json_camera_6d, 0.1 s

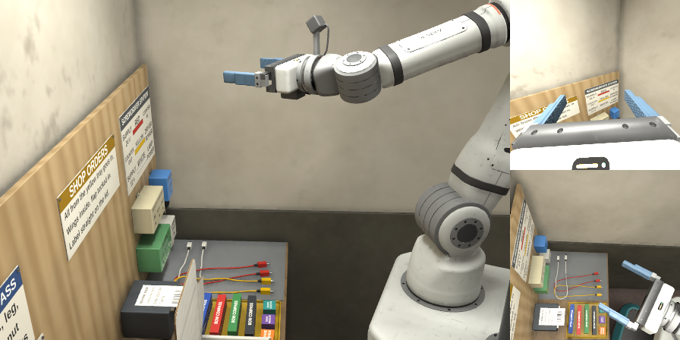R -11 -189 1064, -82 -15 55, 56 -35 75, 110. Camera 856, -1 -91 -41
{"arm": {"position": [-0.011, -0.189, 1.064], "rotation": [-0.074, -0.924, -0.375, 0.562, -0.349, 0.750], "gripper": 0.110}}

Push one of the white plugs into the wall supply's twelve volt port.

{"arm": {"position": [-0.001, -0.204, 1.095], "rotation": [-0.071, -0.926, -0.371, 0.621, -0.332, 0.710], "gripper": 0.110}}
